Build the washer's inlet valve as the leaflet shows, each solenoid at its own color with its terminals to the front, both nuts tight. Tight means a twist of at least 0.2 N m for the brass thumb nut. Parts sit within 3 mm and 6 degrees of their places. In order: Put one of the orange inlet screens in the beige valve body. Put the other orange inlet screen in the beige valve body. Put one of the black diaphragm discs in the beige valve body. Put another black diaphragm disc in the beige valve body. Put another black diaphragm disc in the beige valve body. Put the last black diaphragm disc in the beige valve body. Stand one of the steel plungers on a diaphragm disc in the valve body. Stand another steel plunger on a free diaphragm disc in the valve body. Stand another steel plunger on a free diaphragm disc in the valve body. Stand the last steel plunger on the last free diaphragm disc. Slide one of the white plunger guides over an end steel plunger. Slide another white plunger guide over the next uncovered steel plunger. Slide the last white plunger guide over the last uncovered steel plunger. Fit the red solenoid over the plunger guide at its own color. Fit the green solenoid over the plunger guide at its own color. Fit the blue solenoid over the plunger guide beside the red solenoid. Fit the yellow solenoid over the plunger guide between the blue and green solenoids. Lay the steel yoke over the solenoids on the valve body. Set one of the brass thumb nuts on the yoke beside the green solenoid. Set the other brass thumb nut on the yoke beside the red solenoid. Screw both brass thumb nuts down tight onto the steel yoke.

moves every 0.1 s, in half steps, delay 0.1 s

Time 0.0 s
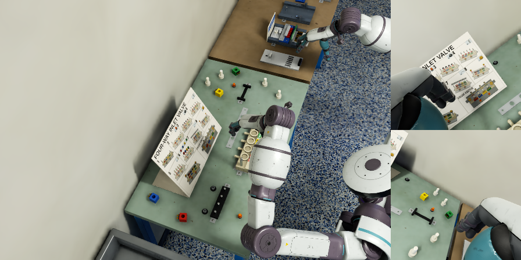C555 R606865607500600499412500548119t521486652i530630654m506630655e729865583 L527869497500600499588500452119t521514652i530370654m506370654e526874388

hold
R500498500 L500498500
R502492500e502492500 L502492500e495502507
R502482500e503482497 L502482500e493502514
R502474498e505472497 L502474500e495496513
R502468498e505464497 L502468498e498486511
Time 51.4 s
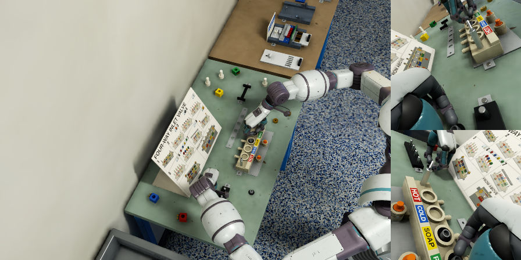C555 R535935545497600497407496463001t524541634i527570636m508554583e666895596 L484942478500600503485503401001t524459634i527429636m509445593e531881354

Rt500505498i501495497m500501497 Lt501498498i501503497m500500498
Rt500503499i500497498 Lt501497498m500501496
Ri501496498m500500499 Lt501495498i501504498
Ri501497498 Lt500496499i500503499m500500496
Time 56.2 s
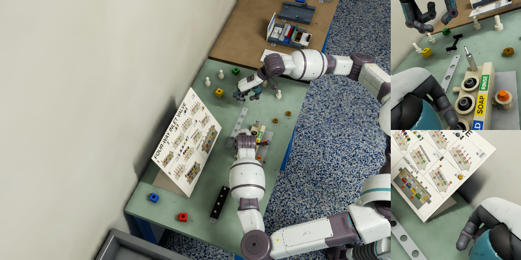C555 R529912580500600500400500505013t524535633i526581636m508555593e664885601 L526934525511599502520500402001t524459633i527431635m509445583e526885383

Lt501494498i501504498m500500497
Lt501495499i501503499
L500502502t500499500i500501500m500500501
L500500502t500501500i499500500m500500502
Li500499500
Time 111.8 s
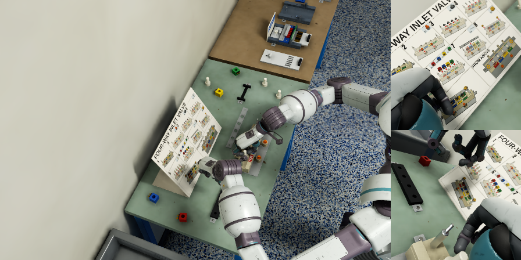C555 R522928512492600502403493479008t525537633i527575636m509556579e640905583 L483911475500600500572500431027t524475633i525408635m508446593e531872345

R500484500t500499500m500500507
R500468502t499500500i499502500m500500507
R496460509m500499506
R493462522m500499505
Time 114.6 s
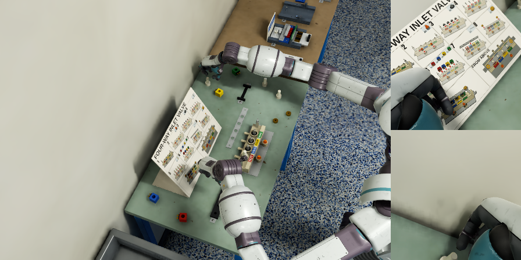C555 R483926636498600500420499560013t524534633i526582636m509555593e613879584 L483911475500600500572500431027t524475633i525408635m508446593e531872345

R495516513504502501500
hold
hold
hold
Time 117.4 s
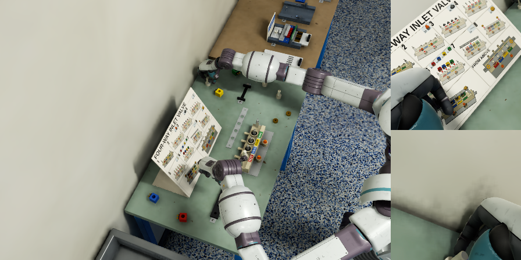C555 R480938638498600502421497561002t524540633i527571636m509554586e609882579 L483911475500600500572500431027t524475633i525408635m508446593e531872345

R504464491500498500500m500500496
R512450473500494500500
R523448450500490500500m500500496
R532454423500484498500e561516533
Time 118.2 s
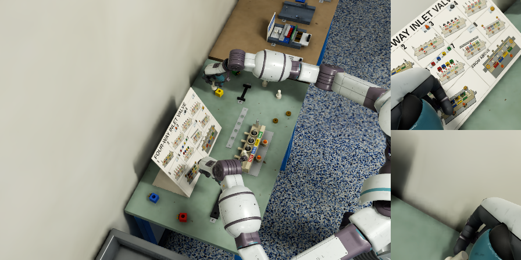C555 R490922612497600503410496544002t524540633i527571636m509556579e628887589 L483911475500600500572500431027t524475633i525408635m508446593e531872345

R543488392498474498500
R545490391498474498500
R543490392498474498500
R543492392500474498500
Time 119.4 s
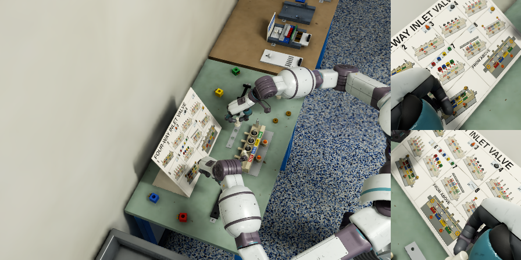C555 R517915545495600503401495491003t524540633i527571636m509556579e646894593 L484912475500600500572500431027t524475633i525408635m508446593e531872345

R542494396498476498500
R536504408498484498500
R528510426500490498500
R518518453
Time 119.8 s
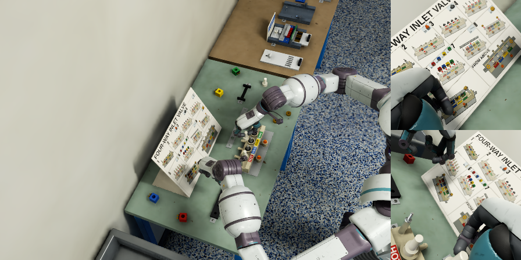C555 R525915526495600502402495479003t524540633i527571636m509556579e644897590 L484911475500600500572500431027t524475633i525408635m508446593e531872345

R509524475t502505498
R503518493
R500506500498500500500
hold
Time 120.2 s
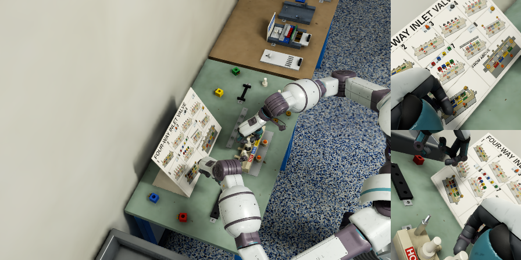C555 R526918523495600502402496478003t525540633i527571636m509556579e645899589 L483911475500600500572500431027t524475633i525408635m508446593e531872345

hold
R500502500500500502500t500502500i500498499
R500504502503500503500m500499502
R502506502503500503500m500499503
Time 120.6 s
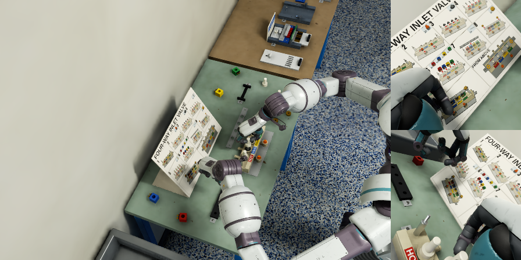C555 R526919523494600502403494478003t525540633i527571636m509556579e645899589 L483911475500600500572500431027t524475633i525408635m508446593e531872345

R500506500t500503499m500499504
R500506500
R500506500
R500506500
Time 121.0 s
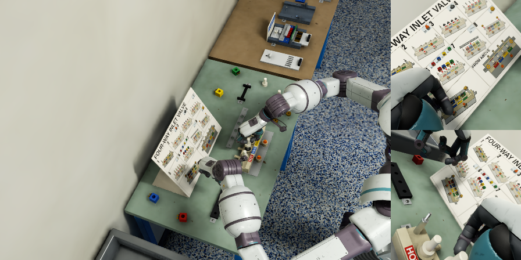C555 R526920523493600503403494478003t525540633i527571636m509555583e646900589 L483911475500600500572500431027t524475633i525408635m508446593e531872345

R500508500
R500512500
R500518500
R500520498
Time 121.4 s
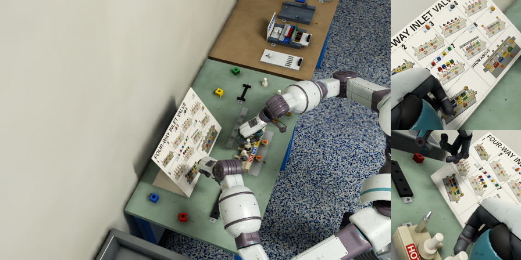C555 R526922523493600503403494478003t525540633i527571636m509555583e647901589 L483911475500600500572500431027t524475633i525408635m508446593e531872345

R500520498
R500516500
R500512500
hold
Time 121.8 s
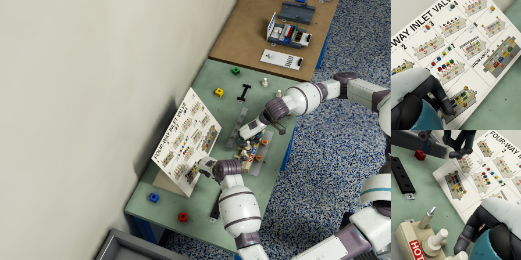C555 R526926523493600503403494478003t525540633i527571636m509555583e648902588 L483911475500600500572500431027t524475633i525408635m508446593e531872345

R502504500
hold
hold
R500502500m500500501
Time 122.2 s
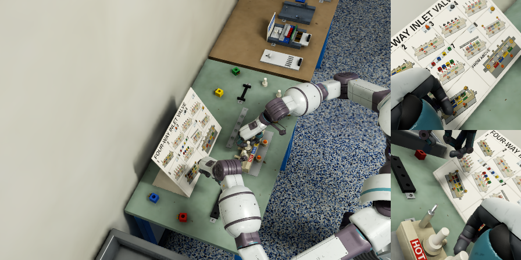C555 R526926523493600503403494478002t525540633i527571636m509555583e648902588 L484911475500600500572500431027t524475633i525408635m508446593e531872345

hold
Ri500497499
R500504500498500498500t501504499i501496499m500500499
R498504502495500497500i501495498m500500497
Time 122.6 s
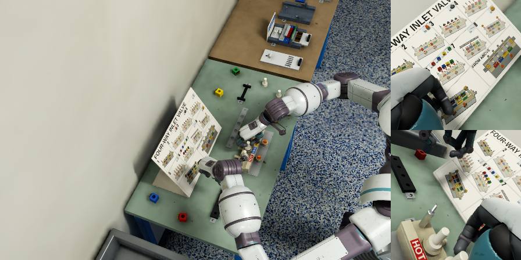C555 R526927523493600502403494478002t525540633i527571636m509555584e648902588 L483911475500600500572500431027t524475633i525408635m508446593e531872345

R498504502497500497500t500502499i500497498
R498504500m500500499
R500506498m500500502
R500506500
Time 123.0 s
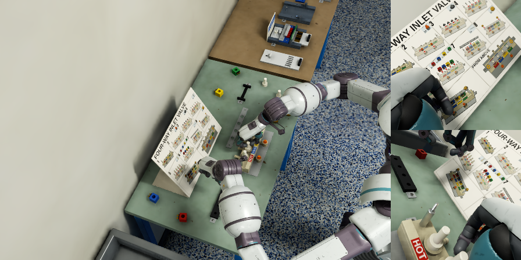C555 R526928523495600501402495478002t525540633i527571635m509555582e648903588 L483911475500600500572500431027t524475633i525408635m508446593e531872345

R500508502
R500508502
R500506500
R500504500
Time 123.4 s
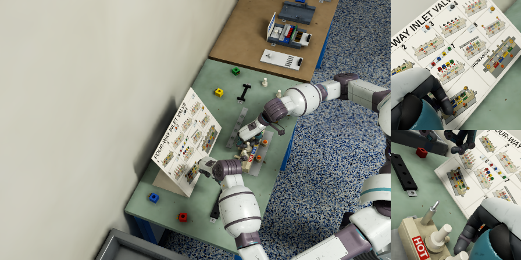C555 R526929523495600501402495478002t525540633i527571635m509555583e648903588 L484911475500600500572500431027t524475633i525408635m508446593e531872345

Rt500503499
hold
Rt501504499i501496499m500500498
Rm500501497
Rm500500498
Rt500501500i500499499m500500501
R500500500t500499500i499500500m500499502
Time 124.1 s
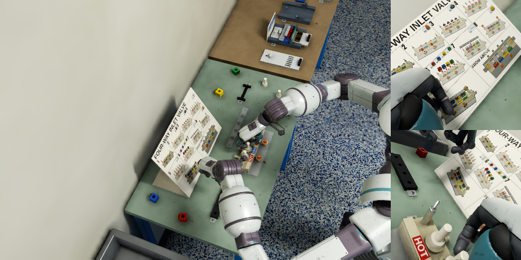C555 R526929523495600501402495478002t525540633i527571636m509555582e648903588 L484911475500600500572500431027t524475633i525408635m508446593e531872345

Ri500501500m500500502
Rt500499500i500501500
Rt500499500i500502500
Rt500496500i499504500
Rt500493500i499508499m500499503
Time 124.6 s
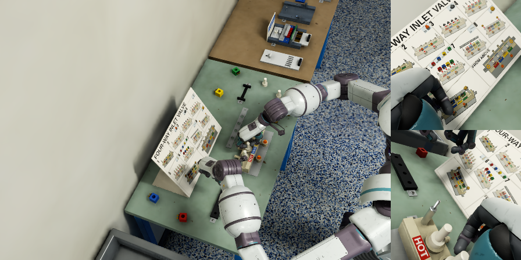C555 R526929523495600501402495478005t525539633i527573636m509555583e648903588 L483911475500600500572500431027t524475633i525408635m508446593e531872345

R500496500t500496500m500499506
R500484500m500500507
R500468500i500503500m500500506
R502454508t500501501e491474514
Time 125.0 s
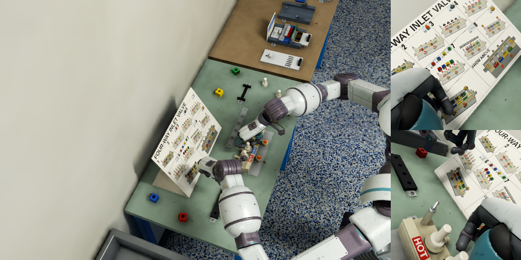C555 R526927523495600501402495478013t524534633i526580635m509554590e648902588 L483911475500600500572500431027t524475633i525408635m508446593e531872345

R506448519500502500500m500500502
R512450544500508500500
R522462569498514498500
R528476594498520498500
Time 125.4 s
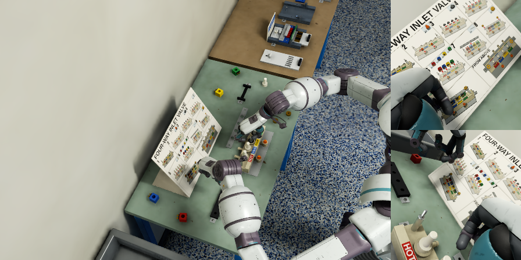C555 R528917529495600501402495482013t524535634i526582635m509554592e651896593 L483911475500600500572500431027t524475633i525408635m508446593e531872345

R532488603500524498500
R533498607500526500500
R533502607500526500500
R533508609500528500500
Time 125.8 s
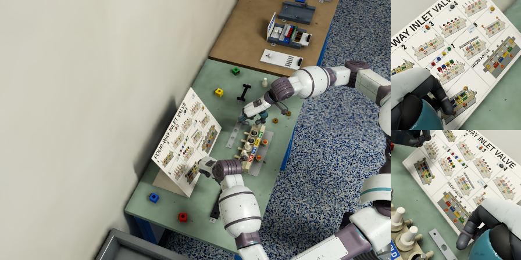C555 R535915551495600501400495499013t524535634i526582635m509554592e665890599 L484911475500600500572500431027t524475633i525408635m508446593e531872345

R533510607500528500500e567466522
R533512607500526498500
R533510607502526498500
R533512607502526500500
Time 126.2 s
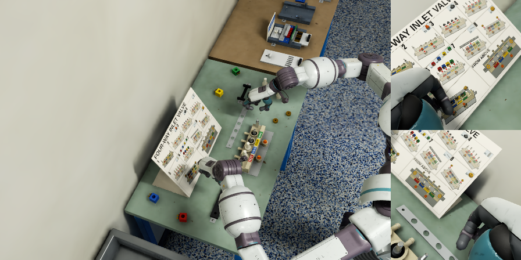C555 R541917573496600501402496518013t524535634i526582635m509554592e678883603 L484911475500600500572500431027t524475633i525408635m508446593e531872345

R533512607500526500500
R533512607500526500500
R533512607500528500500
R532514605500528500500
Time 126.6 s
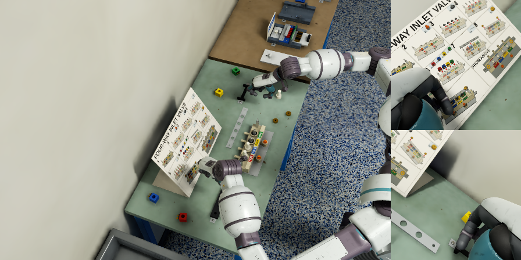C555 R548919595497600501407497537013t524535634i526582635m509554592e688878604 L483911475500600500572500431027t524475633i525408635m508446593e531872345

R532512605500526500500e534470506
R532512605502526500500e530470505
R532512605502526500500
R530518596500520500500
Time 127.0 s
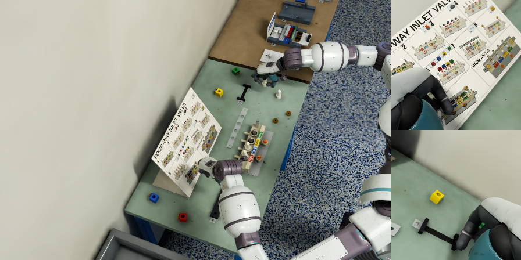C555 R555922618497600502416497554013t524535634i526582635m509554592e695872605 L483911475500600500572500431027t524475633i525408635m508446593e531872345

R525526581500512500500
R516526554502506500500
R509524531
R503516512
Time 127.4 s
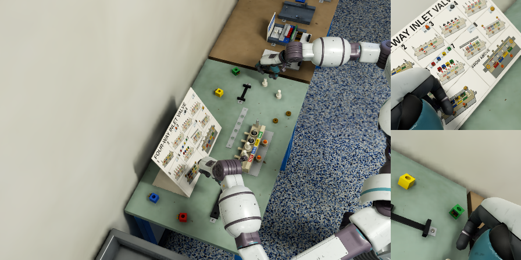C555 R560926632498600502420497560013t524535634i526582635m509554592e697872605 L484911475500600500572500431027t524475633i525408635m508446593e531872345

hold
hold
hold
R500506498
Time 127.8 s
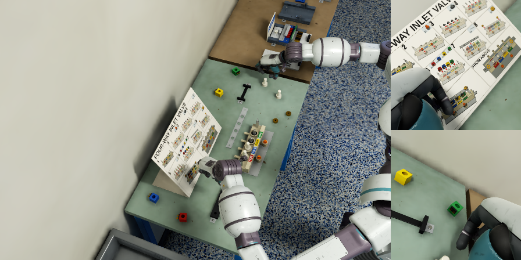C555 R560928633498600502420497561013t524535634i526582635m509554592e697872605 L483911475500600500572500431027t524475633i525408635m508446593e531872345

R495514497
R493522495
R490526494
R492528494
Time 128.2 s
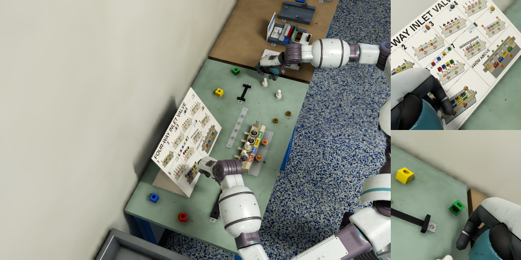C555 R559931633498600502420497561013t524535634i526582635m509554592e696874604 L483911475500600500572500431027t524475633i525408635m508446593e531872345

R495528495
R498524498
R498520500t500502499i500499500
R500514500t500505499i500496500
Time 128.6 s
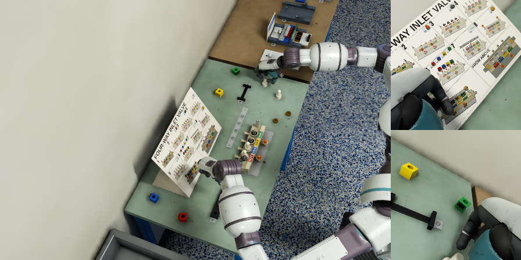C555 R558936632498600502420497561013t524535634i526582635m509554592e695877604 L483911475500600500572500431027t524475633i525408635m508446593e531872345

R500508500498500500500
Ri500496500
Rt500501500i501496500
Ri501496500
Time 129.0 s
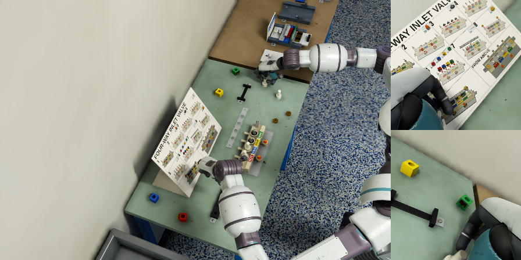C555 R558938632498600501421497561006t524539633i526577635m509554592e695877603 L483911475500600500572500431027t524475633i525408635m508446593e531872345

Rt500502500i501496500
Rt500503500i500496500
Rt500504500i500496500
Rt500500499i500499500
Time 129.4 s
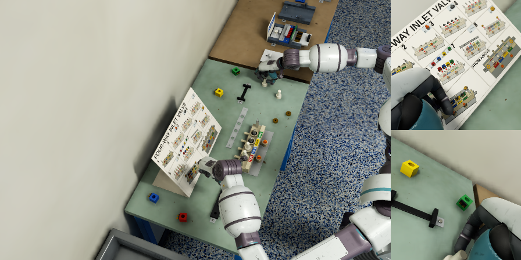C555 R558938632498600501420497561003t524541633i527573635m509554592e695877604 L483911475500600500572500431027t524475633i525408635m508446593e531872345

Rt500502498i500498498m500500498
Rt501504497i501496497m500499496
hold
R500498500t501505499i501495499m500500496
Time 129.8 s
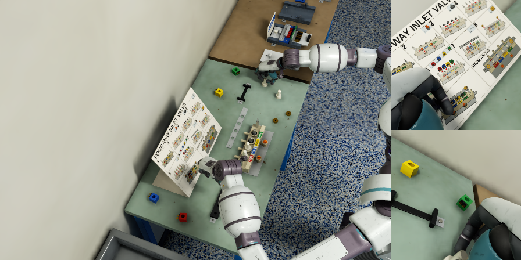C555 R558938632498600501420497561002t524541632i527572634m509554590e695877604 L483911475500600500572500431027t524475633i525408635m508446593e531872345

R500484498t500505499m500500496
R499464496m500500496
R496444484502496500500m500500496
R493434469502490500500
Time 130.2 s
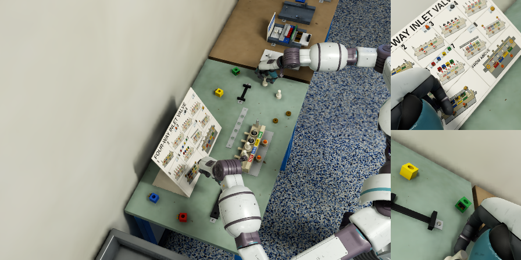C555 R558933631498600502420497560001t524542632i527572635m509554585e695875604 L483911475500600500572500431027t524475633i525408635m508446593e531872345

R486430446500482500500i501495497m500500496
R481434428500476500500e492480508
R476446411500474500500e485490506
R473456401500474500500m500502498
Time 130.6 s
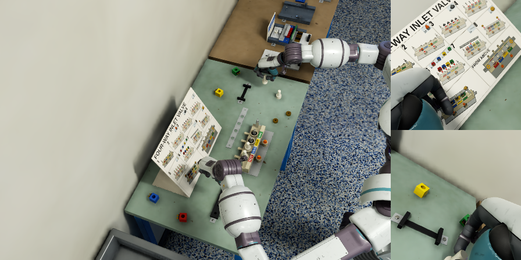C555 R554919619497600503413496549001t524542632i527572635m509554580e694872606 L484911475500600500572500431027t524475633i525408635m508446593e531872345

R470466394500472500500
R471474394500472500500
R471480392498472500500
R471484392498472500500
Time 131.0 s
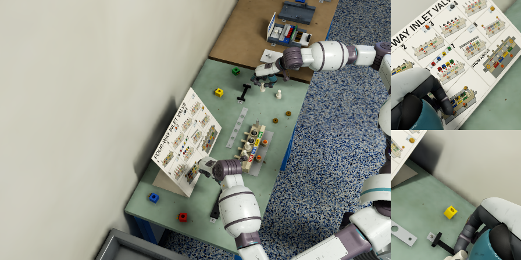C555 R549912597496600503405496531002t524542632i527572635m509556579e687876605 L483911475500600500572500431027t524475633i525408635m508446593e531872345

R469486392500472500500
R469488392500472500500
R471490390500472500500e447524492
R471492390500472500500
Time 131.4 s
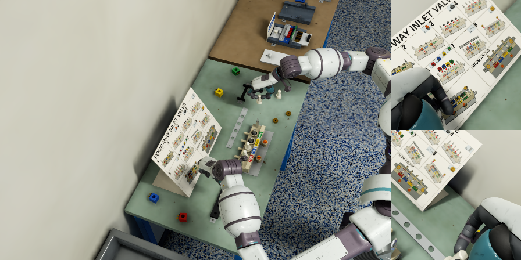C555 R542909575496600502401495511002t524542632i527572635m509556579e676882603 L483911475500600500572500431027t524475633i525408635m508446593e531872346

R471494390498472500500
R471498390498472500500
R470504394500472502500
R470514398500474502500
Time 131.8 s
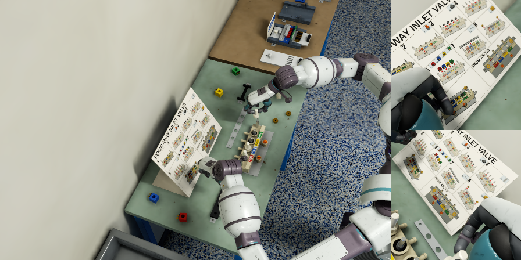C555 R536909552495600501401495491002t524542632i527572635m509556579e663888599 L483911475500600500572500431027t524475633i525408635m508446593e531872346

R476526413498480500500
R482534432498488500500
R491538461
R496534482500498500500
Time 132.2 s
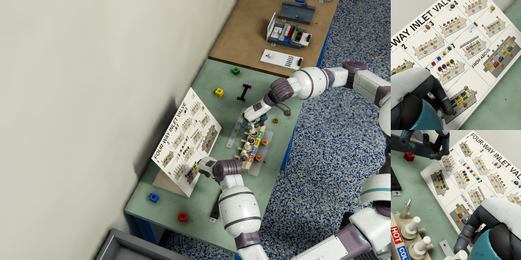C555 R532914535494600501402495479002t524542632i527572635m509556579e655895595 L483911475500600500572500431027t524475633i525408635m508446593e531872345

R499522496
hold
hold
hold
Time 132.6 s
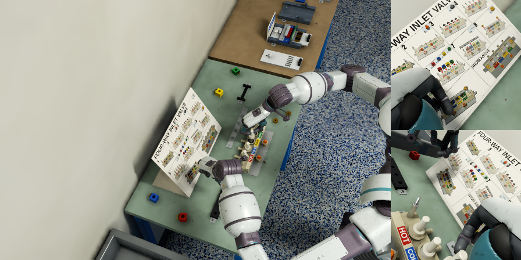C555 R531918534494600501403495478002t524542632i527572635m509556579e655896594 L484911475500600500572500431027t524475633i525408635m508446593e531872345

R500502502497500505500
R499504504497500507500
R501506504497500505500
R500504500
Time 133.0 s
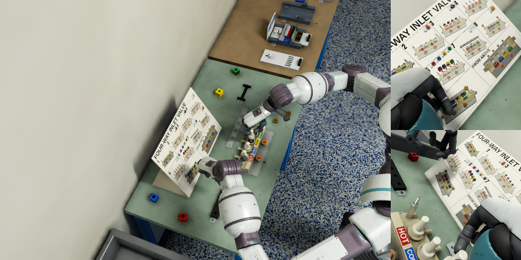C555 R531919534492600500403492479002t524542632i527572635m509556579e658896594 L483911475500600500572500431027t524475633i525408635m508446593e531872345

R500506500
R498508500t502505499
R500508500
R500508500
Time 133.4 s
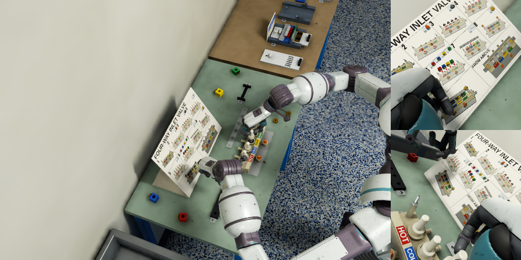C555 R531920534491600499403491479002t524542633i527572635m509556579e658897594 L483911475500600500572500431027t524475633i525408635m508446593e531872345

R500512500
R500516500e504500501
R500520498
R500520500
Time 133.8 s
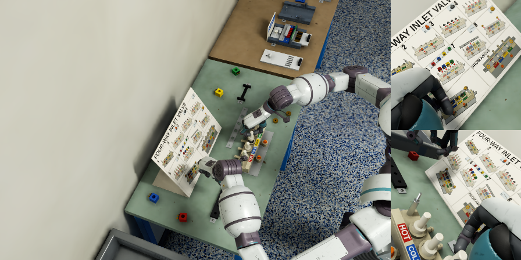C555 R531923534491600499403491479002t525542633i527572635m509556579e659897594 L483911475500600500572500431027t524475633i525408635m508446593e531872345

R502518500
R500510500
R500506500
hold
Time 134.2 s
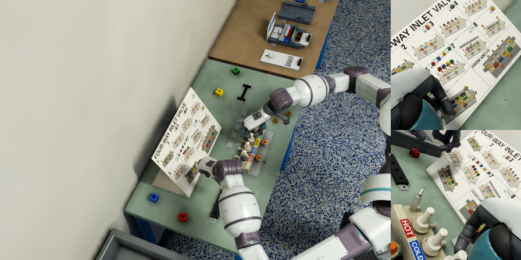C555 R531926534491600499403491479002t525542633i527572635m509556579e660898593 L483911475500600500572500431027t524475633i525408635m508446593e531872345

R500502500
hold
hold
R500502500502500498500
R498502500503500495500
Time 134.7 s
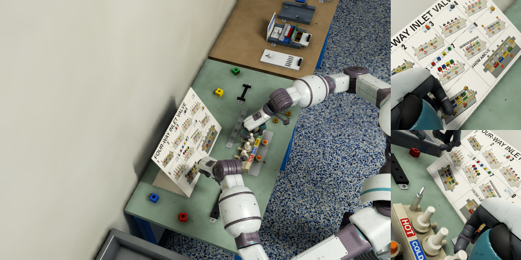C555 R531926534491600499403491479002t525542633i527572635m509556579e659898593 L483911475500600500572500431027t524475633i525408635m508446593e531872345

R498504500
R498504500
R500506500500500498500
R500506500
